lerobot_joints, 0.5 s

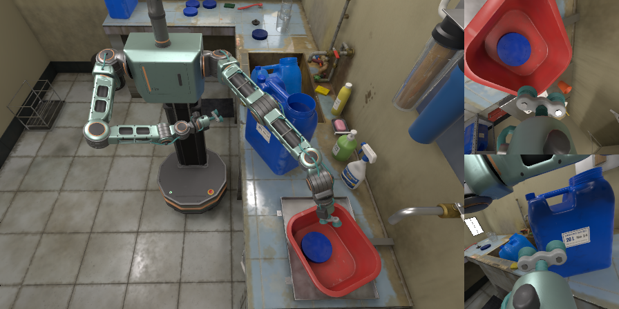R joints 78 4 71 111 -10 -11 -108, 242 239 1160, -48 87 -1, 87 48 0, 40. L joints 98 27 -26 19 -17 -42 137, 756 649 1137, 44 37 -82, 44 71 55, 40. Torso joints 819. Camera 1097 269 2039, -58 2 -81, 2 100 2
{"right_j1.pos": 78.3, "right_j2.pos": 3.9, "right_j3.pos": 71.3, "right_j4.pos": 111.0, "right_j5.pos": -10.0, "right_j6.pos": -11.5, "right_j7.pos": -108.0, "right_grip.pos": 100, "left_j1.pos": 98.2, "left_j2.pos": 26.9, "left_j3.pos": -25.7, "left_j4.pos": 19.4, "left_j5.pos": -16.8, "left_j6.pos": -42.2, "left_j7.pos": 137.3, "left_grip.pos": 100, "t1.pos": 818.7}

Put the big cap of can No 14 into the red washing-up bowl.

{"done": true}
